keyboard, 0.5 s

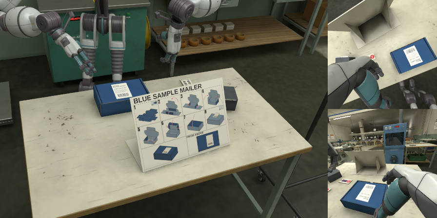R -280 821 1325, 57 81 15, 33 -6 -94, 113, tips 21 -8 153, 30 125 155, 5 125 155. L 51 762 1401, -39 66 64, -34 -75 57, 71, tips 22 -12 153, 30 -103 155, 6 -103 155. Base. Camera 1019, 5 62 78, 100 -8 0

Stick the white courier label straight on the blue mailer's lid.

R> a49 r22 s32 x1 L> x1
